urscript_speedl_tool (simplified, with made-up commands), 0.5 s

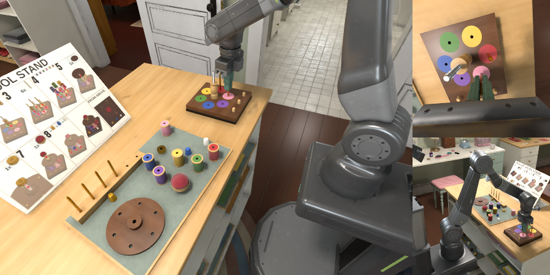R 50 467 721, -4 100 2, 58 0 81, 5. Base. Camera 541, -5 71 70, 100 6 0

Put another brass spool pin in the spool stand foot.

speedl(in_tool([-0.001, 0.000, 0.015, 0.00, 0.01, 0.00]), a=5)
rq_move(216)
set_base([0.000, 0.000, 0.000])
